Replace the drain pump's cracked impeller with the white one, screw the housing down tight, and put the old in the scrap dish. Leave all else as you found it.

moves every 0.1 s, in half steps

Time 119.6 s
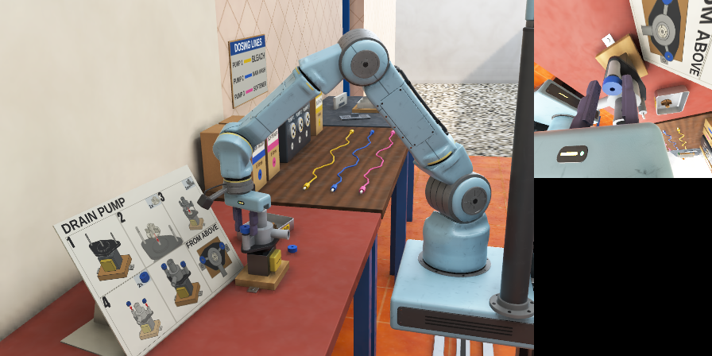C518 R479624543500600500415500553033e546528536

R496500486500390500500
R499500486500392500500
R500500484502392501500
R503500487502392501500
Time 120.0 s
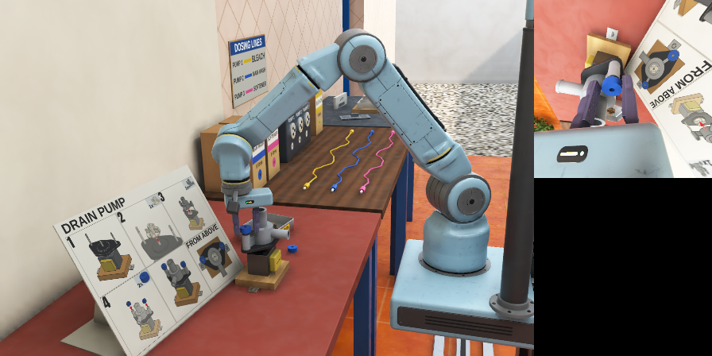C518 R478625540500600500404500473033e546527542

R507500488500390500500
R509500489500392500500
R510500491500390500500
R514500493501390498500
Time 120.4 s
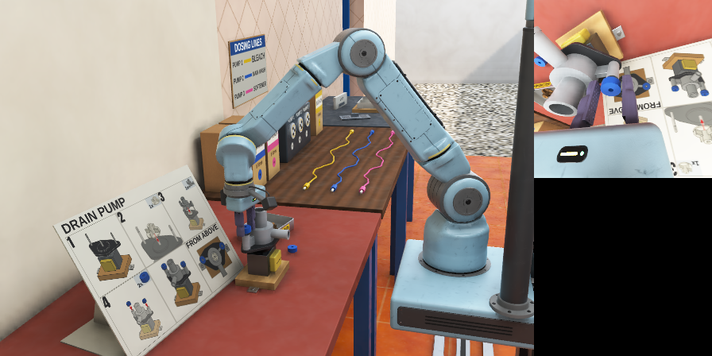C518 R480624538500600500457500410033e546526548

R515500497502392501500
R516500500502392501500
R515500504500394500500
R511500506500392500500
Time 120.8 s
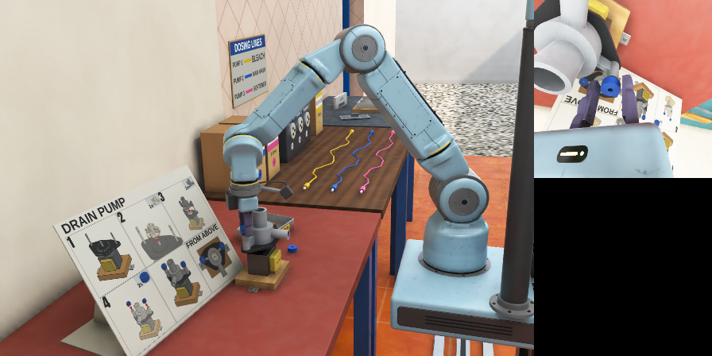C518 R483624538500600500538500407033e547525555

R512500507500392500500
R512500510503390500500
R507500514502390501500
R504500514500392500500
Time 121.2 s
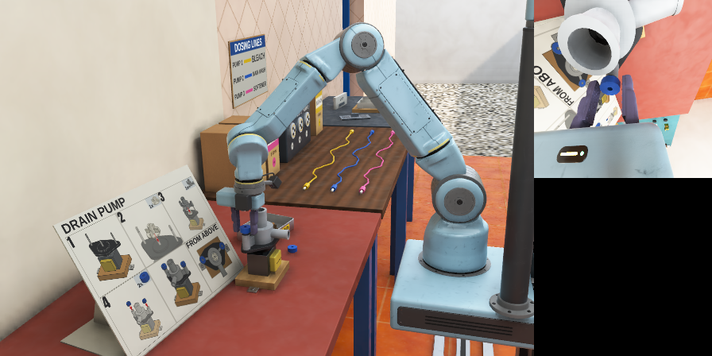C518 R485624539500600501590500457033e548526562

R503502515500390500500
R498502514500396500500
R496500515500394500500
R493500512500396500500
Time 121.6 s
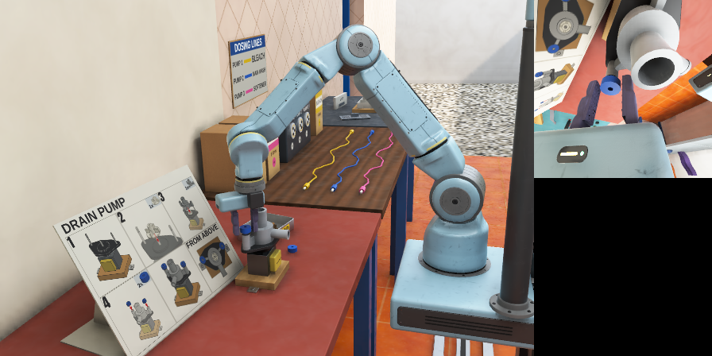C518 R485624542500600500593500537033e547528571

R492500509500400500500
R495500506500432500500
R497500503500476500500
hold
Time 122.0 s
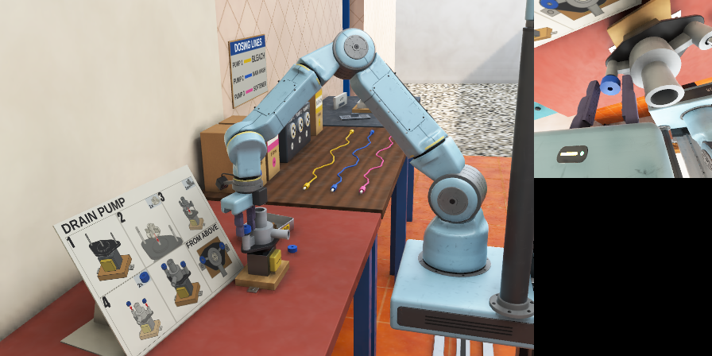C518 R484624544500600500555500583033e546530576

hold
R497500497500500500467
R497500495500508500500
R501502493500546500500
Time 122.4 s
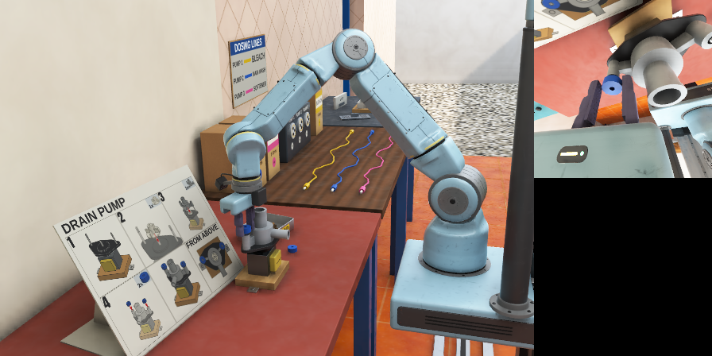C518 R484624544500600500557500582027e546530575

R505500491500584500500
R506500489500602500500
R503500490500604500500
R502500488500604500500
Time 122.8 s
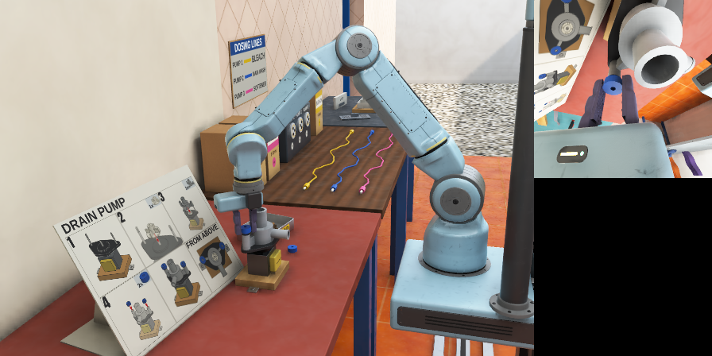C518 R484624542500600500594500534024e547527568

R501500490500606500500e503494471
R499500489498606499500
R496500489499608502500
R495500491500610500500
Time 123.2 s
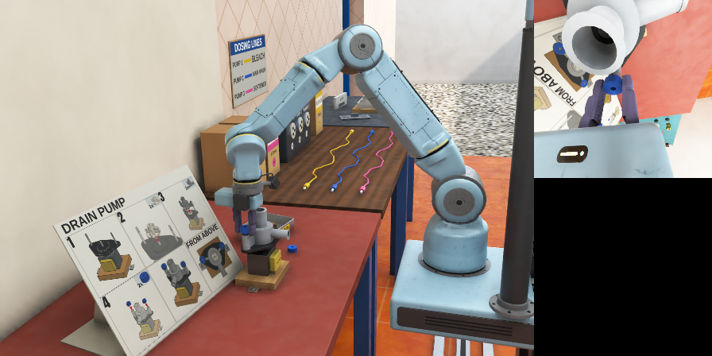C518 R484625539500600500584500446024e548526561

R494500492498610499500
R492500494500612500500
R493500496500612500500
R491500498497616500500
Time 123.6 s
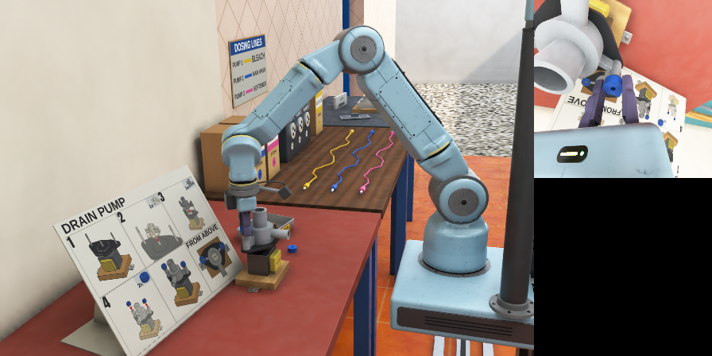C518 R482625538500600500525500403024e547526553

R492500501497616500500
R492500504498614499500
R493500505498616499500
R495500506498616499500
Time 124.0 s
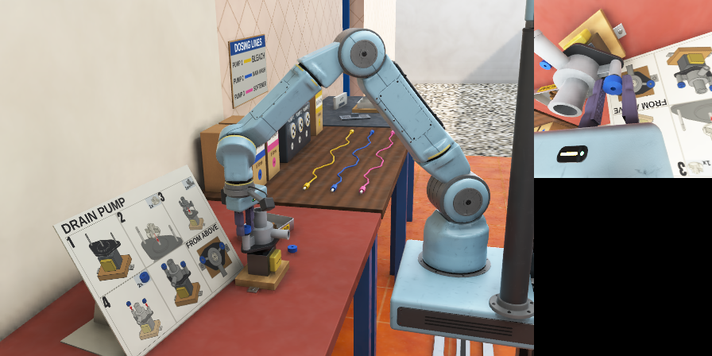C518 R479625539500600501433500426024e546526546

R496500507497616500500
R499500507497614500500
R502500510497616500500
R504500508497614500500
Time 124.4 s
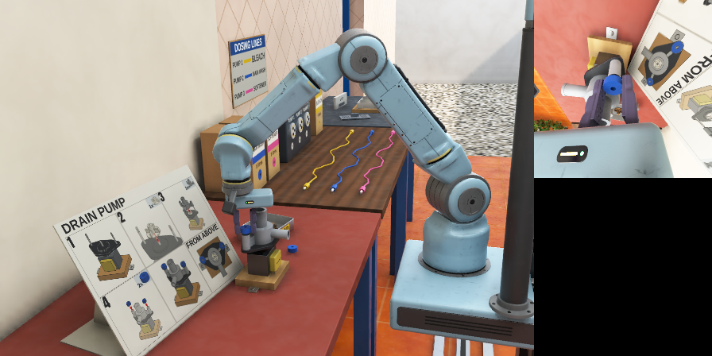C518 R479625542500600501400500505024e546527540

R506500508497616500500
R508500506497616500500
R509500505499614502500
R509500502499600502500
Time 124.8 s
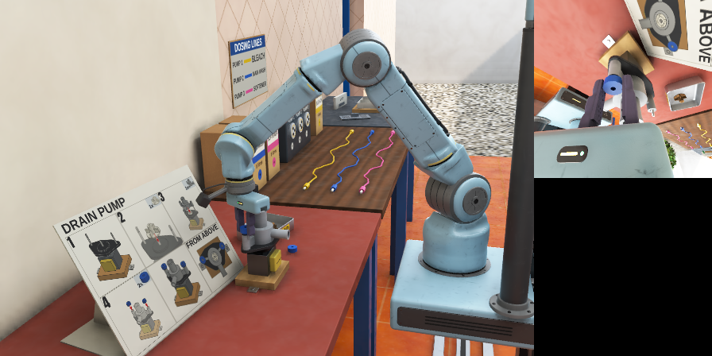C518 R480625544500600500441500581024e547528532

R506500499500558500500
hold
R500500497499502502500
hold
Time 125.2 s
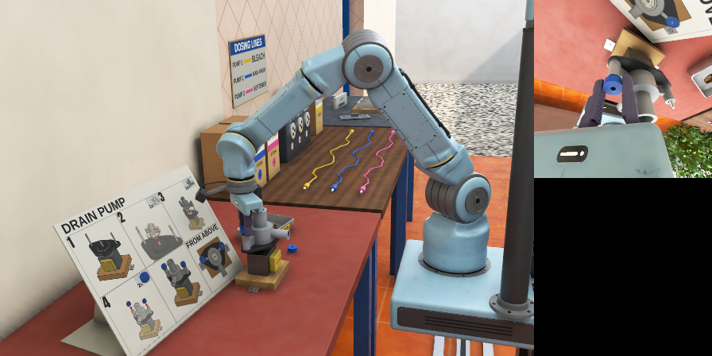C518 R481625544500600500464500593024e547528530

hold
R500500500500498500510
R497500503500490500509
R493500499500450500500
